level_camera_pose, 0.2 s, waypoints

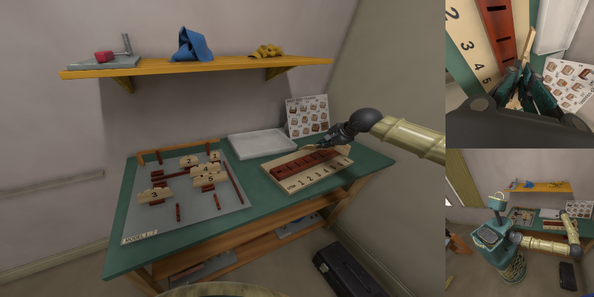R 500 415 614, 0 83 56, 1 -56 83, 6. Base. Head 1 36. Camera 1486, 0 58 81, 100 0 0
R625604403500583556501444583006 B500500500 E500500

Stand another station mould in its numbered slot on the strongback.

R629603407507587549514450586000
